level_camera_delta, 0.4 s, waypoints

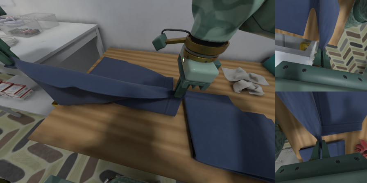R 126 217 180, 0 100 0, 19 0 98, 7. L -315 118 206, 0 100 0, -20 0 -98, 4. Base. Head 12 50. Camera 1126, 0 77 64, 100 0 0

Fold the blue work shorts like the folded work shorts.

R502495507498500500501 L508492529500500500496 E499500
